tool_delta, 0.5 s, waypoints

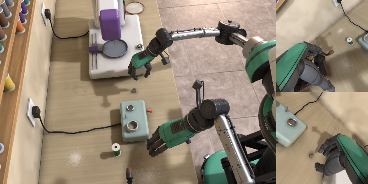R -15 1043 873, 1 100 0, -98 1 -20, 29, tips 15 24 124, 21 68 125, 4 69 125, -12 69 122, -27 71 109. L 75 846 438, 0 100 0, 99 0 11, 96, tips 15 12 123, 21 -106 124, 4 -106 125, -13 -107 122, -28 -104 102. Camera 1148, -2 80 60, 100 3 0

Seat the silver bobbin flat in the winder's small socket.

R497528552499500498499t500501500i500501500m500499500r500500500l500500500 L500500500
